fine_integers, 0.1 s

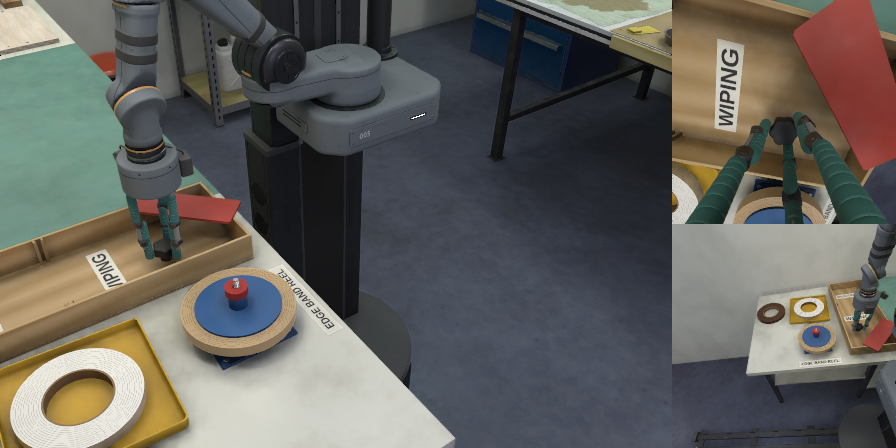R 76 -418 44, 0 -1 -100, -82 57 -1, 42. Base. Camera 1052 -700 833, -66 45 -61, 56 83 0
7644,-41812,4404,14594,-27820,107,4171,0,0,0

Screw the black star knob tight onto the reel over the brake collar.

7783,-41786,8604,14606,-27820,79,2883,4,0,0
